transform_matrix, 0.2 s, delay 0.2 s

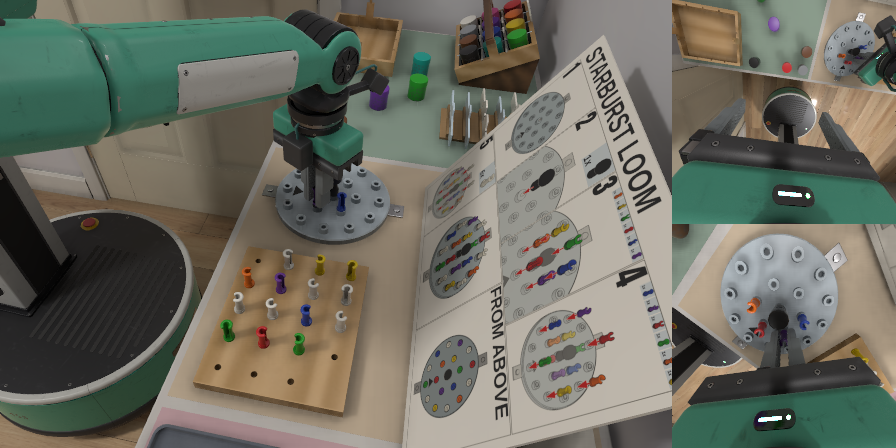R 643 -84 840, 1 0 -100, 88 -48 0, 11. L 550 155 1120, 0 0 -100, 0 -100 0, 110. Camera 756 -556 1302, -12 67 -73, 98 22 4
right matrix: 0.481 0.877 0.007 0.643 0.877 -0.481 0.003 -0.084 0.006 0.004 -1.000 0.840; gripper: 0.011
left matrix: 1.000 0.000 -0.001 0.550 0.000 -1.000 0.000 0.155 -0.001 0.000 -1.000 1.120; gripper: 0.110

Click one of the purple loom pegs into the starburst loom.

right matrix: 0.481 0.877 0.003 0.643 0.877 -0.481 0.003 -0.084 0.004 0.001 -1.000 0.828; gripper: 0.000
left matrix: 1.000 0.000 -0.001 0.551 0.000 -1.000 0.000 0.156 -0.001 0.000 -1.000 1.119
